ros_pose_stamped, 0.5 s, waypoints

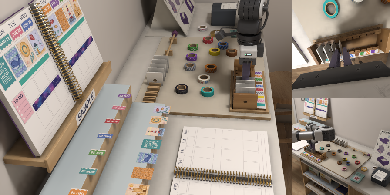R 562 98 75, 0 0 -100, 17 -99 0, 12. Camera 442 1105 647, 35 -77 -53, -93 -37 -8
pose: {position: {x: 0.5621, y: 0.0977, z: 0.0746}, orientation: {x: -0.996, y: -0.085, z: -0.001, w: 0.002}}
gripper: {position: 0.0125}

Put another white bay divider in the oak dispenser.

pose: {position: {x: 0.6030, y: 0.1032, z: 0.0946}, orientation: {x: -0.996, y: -0.086, z: -0.005, w: -0.004}}
